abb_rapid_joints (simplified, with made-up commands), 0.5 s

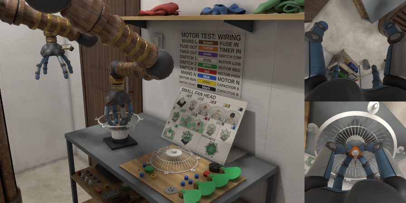R joints 15 58 -96 85 59 -82 7, 610 85 112, 0 0 -100, 39 92 0, 39, tips 0 -29 179, 29 0 179, 1 30 178, -29 0 178. L joints -18 70 87 107 -72 -99 3, 561 561 324, 0 0 -100, 0 -100 0, 195, tips 0 110 179, 110 0 179, 0 -110 179, -110 0 179. Torso joints 533. Base. Camera -330 -930 634, 73 62 -28, 64 -77 -1
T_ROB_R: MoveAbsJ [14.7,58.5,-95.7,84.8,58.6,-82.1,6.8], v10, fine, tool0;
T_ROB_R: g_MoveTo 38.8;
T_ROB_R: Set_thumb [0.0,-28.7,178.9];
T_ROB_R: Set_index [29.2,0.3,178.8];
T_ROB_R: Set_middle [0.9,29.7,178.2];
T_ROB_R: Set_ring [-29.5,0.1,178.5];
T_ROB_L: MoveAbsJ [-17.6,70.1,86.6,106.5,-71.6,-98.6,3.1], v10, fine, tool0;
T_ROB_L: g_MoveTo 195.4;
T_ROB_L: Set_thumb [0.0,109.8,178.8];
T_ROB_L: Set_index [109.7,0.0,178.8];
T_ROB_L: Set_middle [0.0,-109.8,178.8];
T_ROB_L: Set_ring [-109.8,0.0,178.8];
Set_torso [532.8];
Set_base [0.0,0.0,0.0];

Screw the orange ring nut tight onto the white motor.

T_ROB_R: MoveAbsJ [15.0,50.2,-86.5,84.9,49.5,-88.7,61.4], v80, fine, tool0;
T_ROB_R: g_MoveTo 23.5;
T_ROB_R: Set_thumb [0.0,-17.9,174.2];
T_ROB_R: Set_index [14.1,-0.2,172.0];
T_ROB_R: Set_middle [-3.1,14.6,171.2];
T_ROB_R: Set_ring [-14.8,0.1,172.0];
T_ROB_L: MoveAbsJ [-17.6,70.0,86.7,106.4,-71.5,-98.5,3.1], v10, fine, tool0;
Set_torso [533.9];
